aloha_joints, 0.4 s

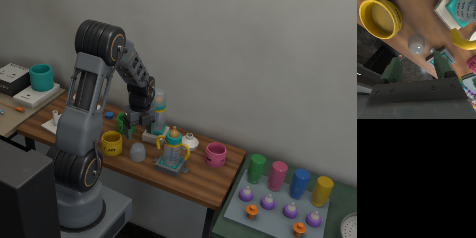R joints -6 20 121 0 39 126, 437 40 115, 0 0 -100, 86 -51 0, 73. Torso joints 496. Base. Camera -538 -544 980, 75 34 -58, 47 -88 9
[-0.105, 0.345, 2.118, -0.001, 0.682, 2.207, 0.78, 0.496, 0.000, 0.000, 0.000]

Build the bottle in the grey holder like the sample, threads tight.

[-0.104, 0.411, 2.126, -0.002, 0.609, 2.127, 0.78, 0.496, 0.000, 0.000, 0.000]
